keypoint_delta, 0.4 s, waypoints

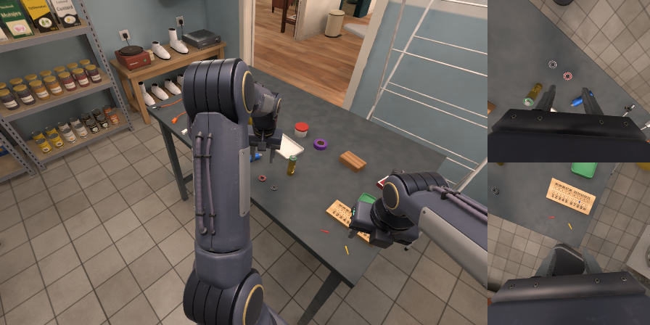R 281 525 276, 7 98 19, 94 0 -35, 51. L 63 582 596, 2 100 8, -98 0 22, 51. Camera 1513, 0 71 70, 100 0 0

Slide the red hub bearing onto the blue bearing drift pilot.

R466544506483493505483493557 L516570508490498481479497550
